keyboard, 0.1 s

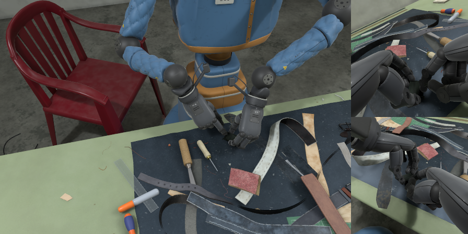R 119 781 677, 42 83 37, 32 25 -91, 0, tips 35 77 94, 29 102 123, 6 40 65, -13 38 59. L 172 798 604, -34 94 5, -1 -5 100, 25, tips 15 -9 123, 24 -53 121, 6 -47 117, -14 -42 56. Camera 813, -1 75 66, 100 2 0

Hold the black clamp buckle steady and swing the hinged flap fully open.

L> x15 middle 0 -2 1
